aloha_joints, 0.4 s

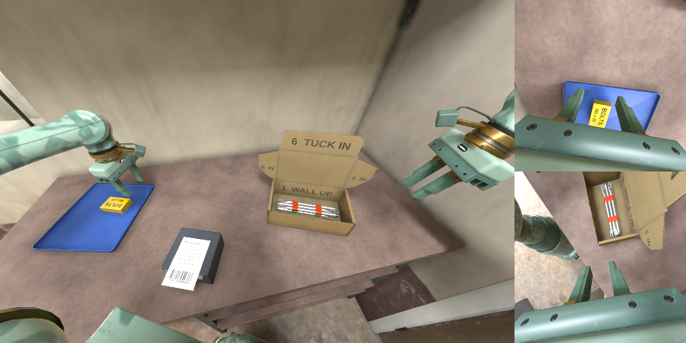R joints 95 55 -74 97 144 -112 -15, 485 -249 1092, -4 35 -94, 100 9 -1, 30. L joints 67 85 -66 98 118 -100 -39, 403 515 962, 1 -1 -100, -99 -14 -1, 56. Torso joints 337. Base. Head 15 43. Camera 146 22 1379, 70 20 -68, 27 -96 0
[1.166, 1.490, -1.155, 1.712, 2.062, -1.752, -0.675, 0.51, 1.650, 0.968, -1.289, 1.691, 2.507, -1.962, -0.257, 0.27, 0.337, 0.000, 0.000, 0.000, 0.270, 0.751]

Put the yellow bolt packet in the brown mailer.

[1.118, 1.581, -1.150, 1.522, 2.106, -1.696, -0.952, 0.51, 1.651, 0.968, -1.290, 1.690, 2.507, -1.962, -0.257, 0.27, 0.337, 0.000, 0.000, 0.000, 0.271, 0.751]
